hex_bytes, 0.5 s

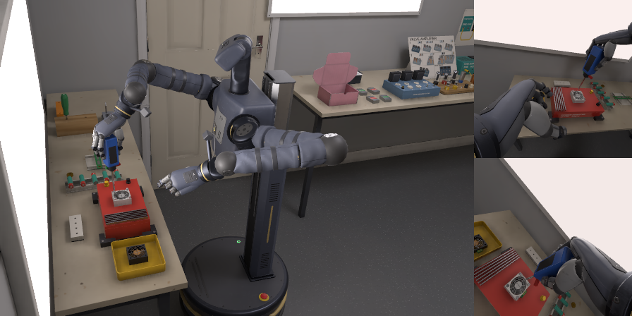R -371 771 1288, -4 100 -2, -76 -5 -65, 35, tips 17 17 124, 18 67 126, 4 68 127, -12 53 120, -28 60 109. L -148 805 1192, -38 70 61, 85 0 53, 50, tips 15 -2 124, 15 -91 125, 6 -43 74, -10 -40 66, -21 -39 60. Camera 1041, 4 51 86, 100 -7 0

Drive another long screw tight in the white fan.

92785D8278087DDB43C8C8008008008008008008008008008008008008008008008017FF8017FF8008017AD800800800800800800800800800800800800800800800
